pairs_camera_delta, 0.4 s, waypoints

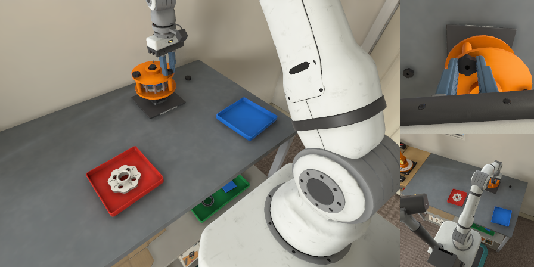R -109 -218 753, -1 70 72, -69 51 -51, 23. Base. Camera 541, 0 -70 -72

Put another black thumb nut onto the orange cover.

position x=+1 y=+0 z=+2 rotation rx=+0.0 ry=-3.8 rz=-3.9 grip=+15 | base forward=+0 left=+0 turn_left=+0.0
